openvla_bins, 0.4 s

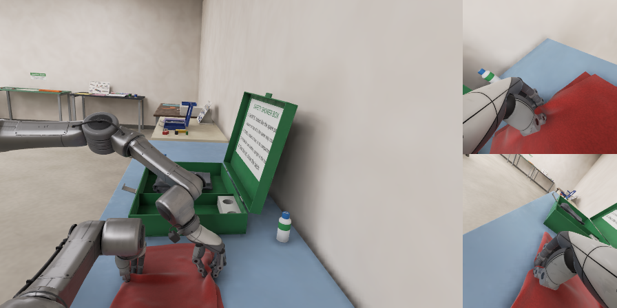R -279 334 743, -9 95 31, -17 -32 93, 3, tips 18 47 130, 23 64 134, 6 67 134, -11 65 132. L -71 342 785, -13 96 25, -97 -8 -21, 2, tips 18 -46 130, 26 -64 134, 7 -65 133, -11 -64 131. Base. Camera 557, 8 -96 -26

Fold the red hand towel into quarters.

128 128 128 129 128 128 0 129 130 127 128 127 128 127 126 128 128 125 128 125 127 127 128 128 128 0 128 126 127 128 130 127 128 130 128 128 130 128 128 128 128
